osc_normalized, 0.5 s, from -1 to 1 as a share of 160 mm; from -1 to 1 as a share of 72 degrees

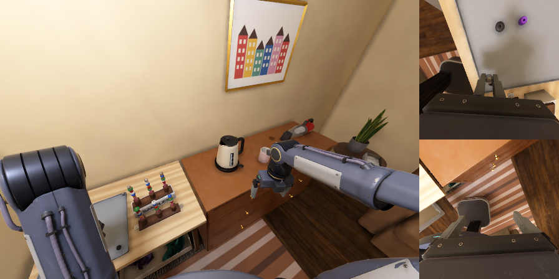R 364 -253 1063, 0 -1 -100, 0 -100 1, 110. L 277 429 870, 0 0 -100, 99 12 0, 15. Base. Camera 59 -4 1568, 80 -4 -60, -5 -100 0

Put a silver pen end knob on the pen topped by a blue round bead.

[0.000, -0.003, -0.001, 0.000, 0.000, 0.000, -1.00, 0.213, -0.590, 0.250, -0.003, -0.002, 0.235, 1.00, 0.000, 0.000, 0.000]
